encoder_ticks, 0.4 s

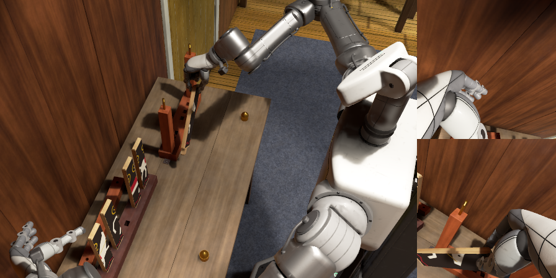R joints 64 78 -73 131 46 -60 76, 605 -252 290, 3 5 -100, 99 11 3, 1, tips 17 40 135, 17 66 136, 7 48 72, -11 45 64. L joints 31 52 27 104 86 -94 71, 619 435 488, 12 -91 -40, -92 -25 29, 104, tips 9 10 133, 25 -112 135, 7 -113 135, -11 -113 131. Torso joints 798. Base. Camera 155 692 1305, 25 -58 -78, -92 -39 0
2782,2934,1218,3538,2571,1362,2913,1,17,40,135,17,66,136,7,48,72,-11,45,64,2400,2642,2353,3229,3023,982,2853,104,9,10,133,25,-112,135,7,-113,135,-11,-113,131,798,0,0,2048

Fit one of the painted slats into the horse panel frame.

2760,2995,1231,3495,2626,1462,2824,1,18,45,133,18,60,135,7,47,75,-11,44,66,2400,2642,2352,3229,3023,982,2853,104,9,10,133,25,-112,135,7,-113,135,-11,-113,131,798,0,0,2048
